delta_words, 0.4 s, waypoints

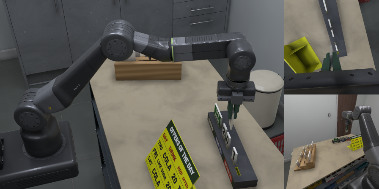R 264 818 929, 0 100 0, 100 0 -8, 5. Base. Camera 1047, -2 62 79, 100 4 0

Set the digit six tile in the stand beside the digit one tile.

R right 24 down 56 near 71 ccw 10 close 5 B500500500
